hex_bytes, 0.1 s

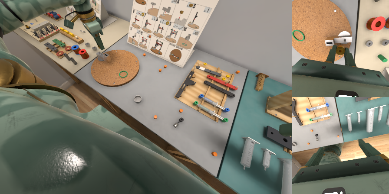R 307 181 -8, 0 100 0, 82 0 -57, 110. L -244 340 484, 1 100 -1, -61 1 79, 26. Base. Head 34 63. Camera 437, 0 89 45, 100 0 0

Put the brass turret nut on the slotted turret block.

80080080080080080000080582E83A7F280D7EEFF6800800800800800
